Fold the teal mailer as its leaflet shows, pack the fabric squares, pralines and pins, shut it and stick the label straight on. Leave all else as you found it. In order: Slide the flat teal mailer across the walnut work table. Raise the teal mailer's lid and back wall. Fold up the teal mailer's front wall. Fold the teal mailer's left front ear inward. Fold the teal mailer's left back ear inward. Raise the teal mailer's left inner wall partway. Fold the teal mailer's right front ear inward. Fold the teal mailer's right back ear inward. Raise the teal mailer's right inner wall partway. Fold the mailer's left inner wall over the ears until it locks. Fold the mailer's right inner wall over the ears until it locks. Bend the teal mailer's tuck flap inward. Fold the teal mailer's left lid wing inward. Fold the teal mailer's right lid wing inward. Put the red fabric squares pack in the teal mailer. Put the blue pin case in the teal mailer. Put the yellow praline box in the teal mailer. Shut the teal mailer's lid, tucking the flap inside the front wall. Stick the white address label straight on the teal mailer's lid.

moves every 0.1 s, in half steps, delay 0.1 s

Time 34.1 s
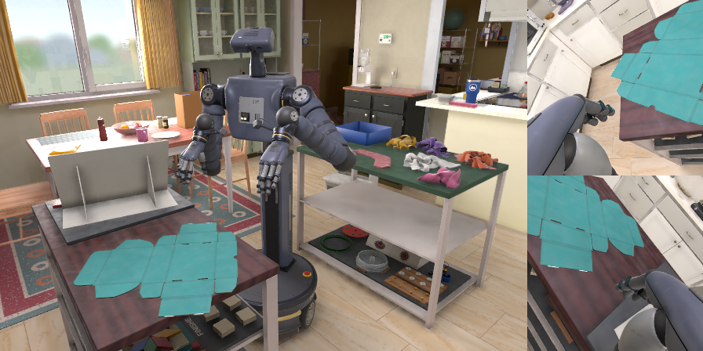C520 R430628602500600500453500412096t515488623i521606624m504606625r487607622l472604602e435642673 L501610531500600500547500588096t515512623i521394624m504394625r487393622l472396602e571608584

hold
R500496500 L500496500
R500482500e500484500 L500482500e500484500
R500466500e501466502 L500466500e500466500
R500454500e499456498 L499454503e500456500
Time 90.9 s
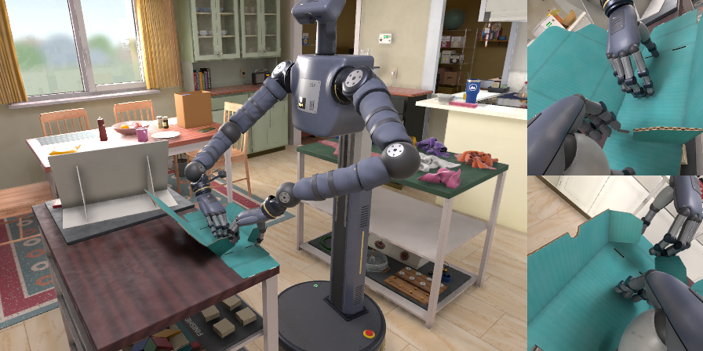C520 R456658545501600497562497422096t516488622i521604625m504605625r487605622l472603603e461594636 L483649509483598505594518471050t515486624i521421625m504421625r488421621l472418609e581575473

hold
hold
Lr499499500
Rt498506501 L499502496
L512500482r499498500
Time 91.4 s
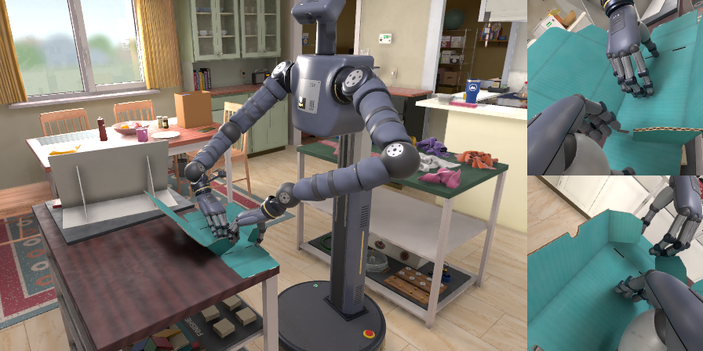C520 R456658545501600497562497422096t516488622i521604625m504605625r487605622l472603603e461594636 L483649509483598505594518471050t515486624i521421625m504421625r488421621l472418609e581575473

Rm500501501 L527498472499498498500r500499500
R504524507 L541502482496488498500
R504518507499496496500 L546506500492476498500r501501500
R504516507499492496500m501500501 L550512510489466502500
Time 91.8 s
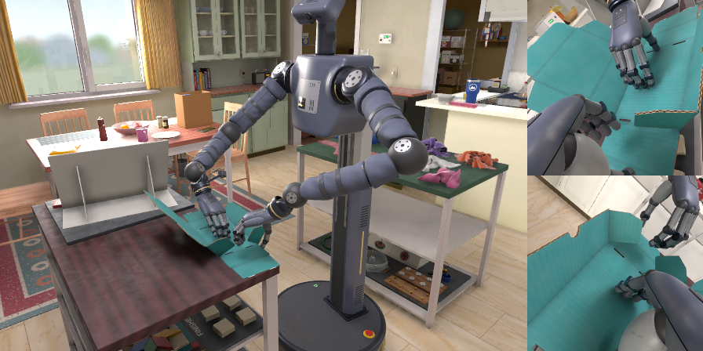C520 R456658545501600497562497422096t516488622i521604625m504605625r487605622l472603603e461594636 L489648506483599503595517474050t515486624i521421625m504421625r487419621l472418609e587572473

R506516508499490498500 L554514512487462509500e571540541
R506516508499488498500 L555514514486464514500e571540549
R506516508498486497500m501498501 L552514513488464522500
R506516508498486497500 L548518511492466527500
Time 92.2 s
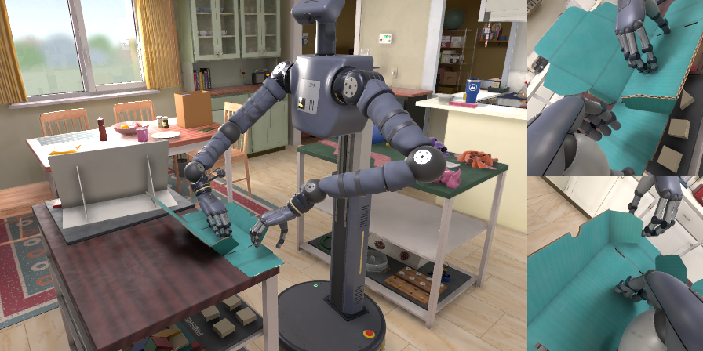C520 R457658546502600497567497426096t516490622i521604625m504607626r487605622l472603603e461594635 L500650508479597489598521498050t515486624i521421625m504421625r488420621l472418609e603580481

R506516508499486498500t498504501m501497500 L539522508494472531500
R503520508501490497500 L529524504497476531500
R501524504499498496500 L524528501497476531500
R498530504498504497500m501497500 L523530499498478530500
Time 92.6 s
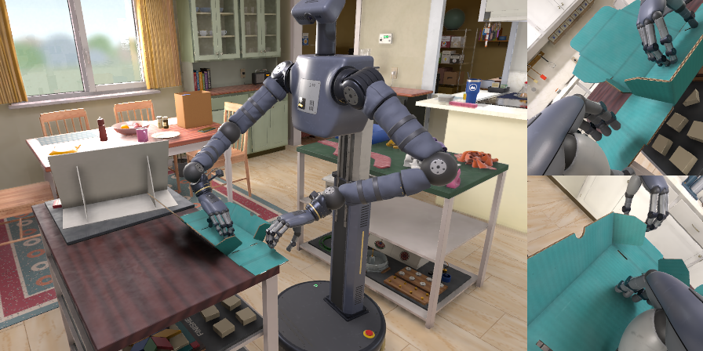C520 R458658546502600497573497431096t516489622i521604625m504606626r487605622l472603603e461593634 L509654509461590479588543518050t515486624i521421625m504421625r488420621l472418609e620590500

R496532505499506498500 L523534499500478532500e528532592
L522536497501478533500e504524553
Rm499497501 L511526498503484529500
Rm498497501 L500512500
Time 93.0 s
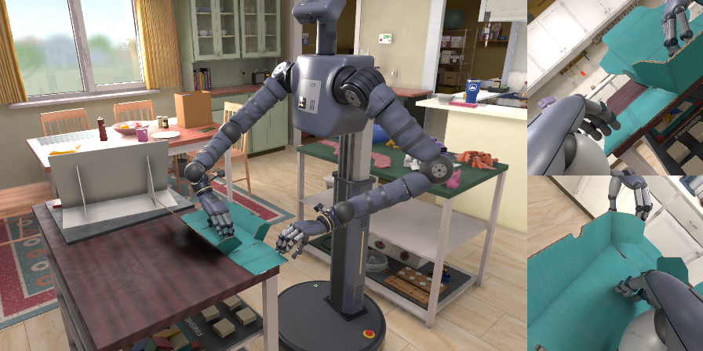C520 R458658546501600497571497429096t515488622i521604625m506605625r487605622l472603603e461593634 L515660509445578470571563532050t515486624i521421625m504420625r488420621l472418609e627598521

hold
L494500499500500500500
Rm497497502
hold
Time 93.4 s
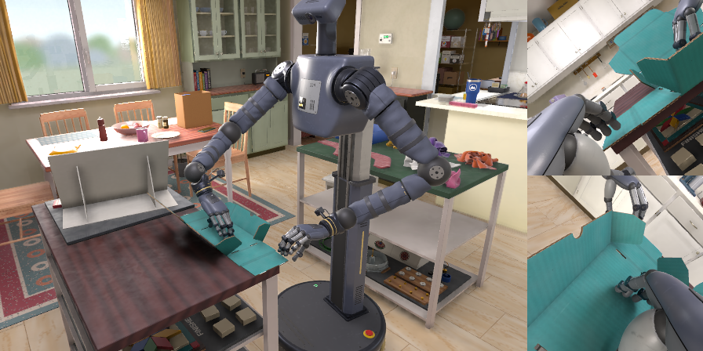C520 R458658546501600497571497429096t515488622i521604625m506605625r487605622l472603603e461594634 L515661509440574469565567535050t515486624i521421625m504420625r488420621l472418609e626599521

hold
hold
Rm497496501 L493502497
hold
hold
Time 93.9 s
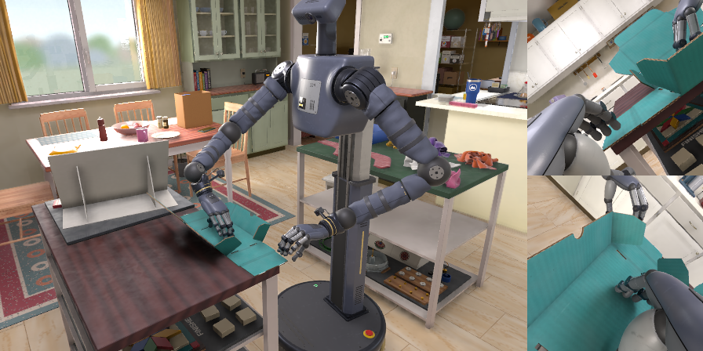C520 R458658546501600497571497429096t515488622i521604625m504605625r487605622l472603603e461594634 L515661509440574469566567535050t515486624i521421625m504420625r488420621l472418609e626599521

hold
L496502498
L495502496
Rm498496502 L484500487
L469500475
L462502468
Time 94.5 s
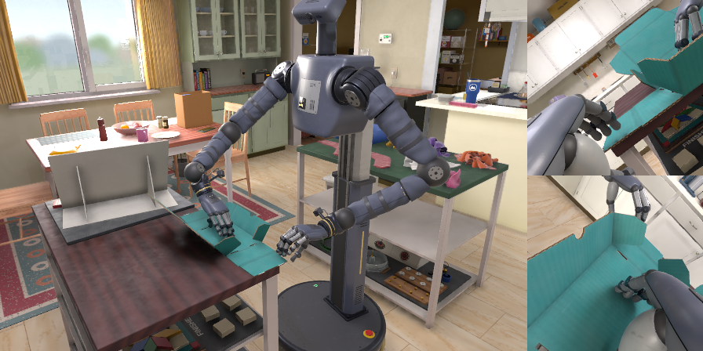C520 R458658546501600497571497430096t514488622i521604625m504605625r487605622l472603603e461594634 L513661507440574469565567535050t515486624i521421625m504420625r488420621l472418609e625599521

Rt500506501 L461500466500502500500
L461500466
Rm499496501 L462498468499502498500
L472474480501508497500
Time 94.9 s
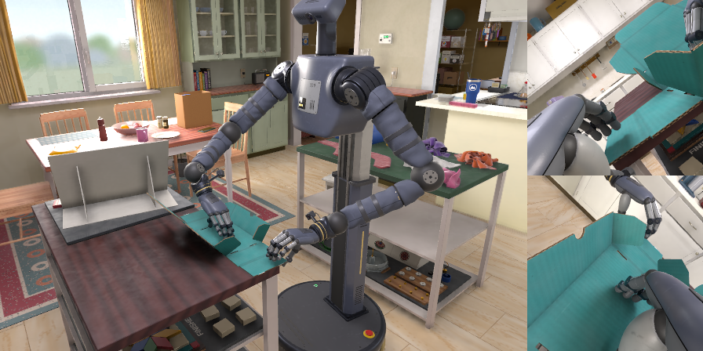C520 R458658546501600497571497430096t515488622i521604625m504605626r487605622l472603603e461594634 L505660500440574469566567534050t515486624i521421625m504420625r488420621l472418609e620602518

L485440496502516499500
L488422508500522500500
L484422516500526500500
L476428526500526500500
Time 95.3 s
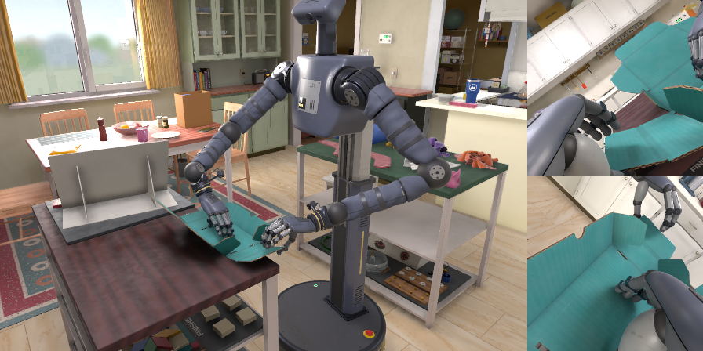C520 R458658546501600497571497429096t515489622i521604625m504605625r487605622l472603603e461594634 L502647501437574477570567525051t515487624i521421625m504421625r488420621l472418609e622598512

Rm499495501 L469432533500526500500
L465438541500526500500t500498500
L460448548500526500500
L455460554502526499500
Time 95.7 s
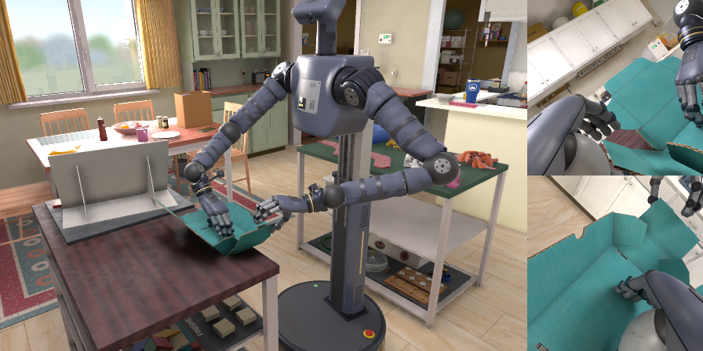C520 R458658546501600497571497429096t515488622i521604625m504605625r487605622l472603603e461594634 L496632510434574490573567510051t514487624i521421625m504421625r488420621l472418609e621591502

L451470559502526499500
L449480561500522500500t501498500e439506464
Rm500495501 L449490561500516500500t501497500e437516477
L463496542502510499500e457516490
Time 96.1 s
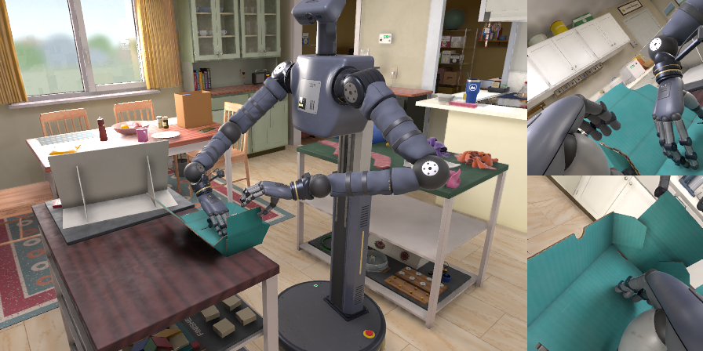C520 R458658546501600497571497429096t515488622i521604625m504605625r487605622l472603603e461594634 L486626523433574502574567497051t514487624i521421625m504420625r488420621l472418609e610590492

Rm500495502 L482500517e484508498
Le498502501
L498504497
L510506476500494500500t502498500
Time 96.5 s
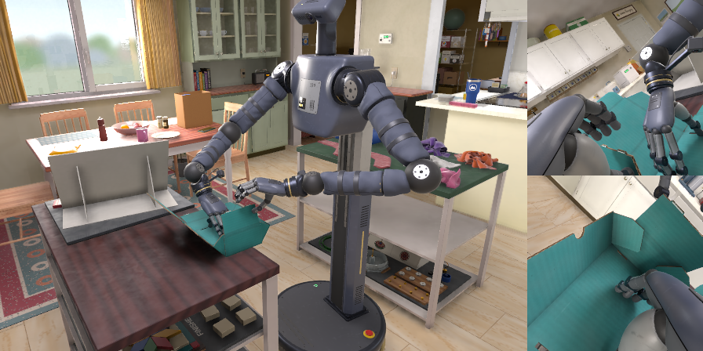C520 R458658546501600497571497429096t515488622i521604625m504605625r487605622l472603603e461593634 L483625528433574504574567495049t514485624i521421625m504420625r488420621l472418609e604592490

L528510452500488500500e544486512
L538516441500484500500t502500501e553484518
L536522439500482500500e552490528
L533530442502480499500e547502538
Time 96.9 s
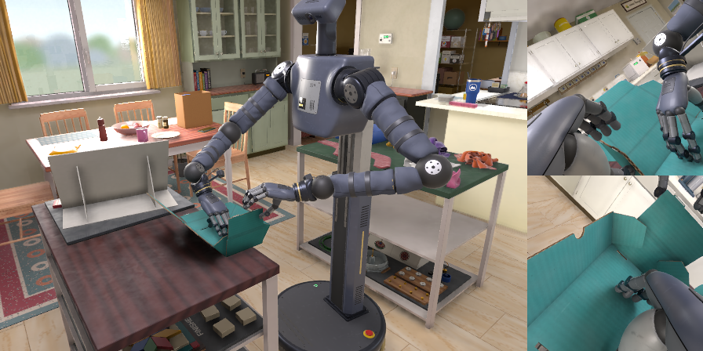C520 R458658546501600497571497429096t515488622i521604625m504605625r487605622l472603603e461594634 L490627518433574498574567502048t515484625i521421625m504420625r488420621l472418609e612589493

L531538446502478499500t501501500e542510544
L530546451500476500500t499501499e533518550
Rm499494501 L526550456500476500500
L514536471500484500500
